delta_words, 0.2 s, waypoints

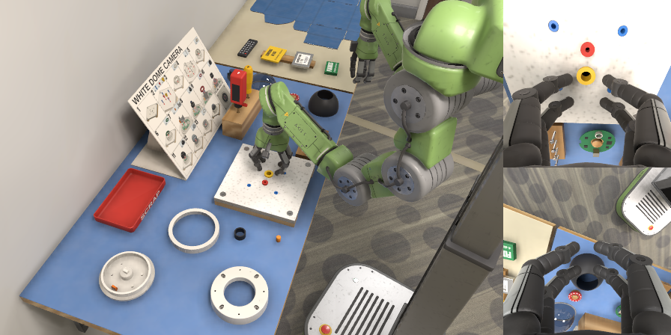R 385 912 1301, 0 100 -1, 8 -1 -100, 17, tips 18 -17 147, 18 17 146, -18 16 146, -18 -16 146. L 73 984 946, -1 100 2, -95 -1 30, 38, tips 18 27 147, 18 -27 146, -18 -27 147, -18 27 147. Base. Camera 1042, 1 72 69, 100 -2 0

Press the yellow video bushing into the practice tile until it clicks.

R open 1i500500500m500500500r500500500 L left 10 up 3 away 3 tipaway 2 tipleft 1 open 1t500500500i500499500m500500500r500500500 B500500500
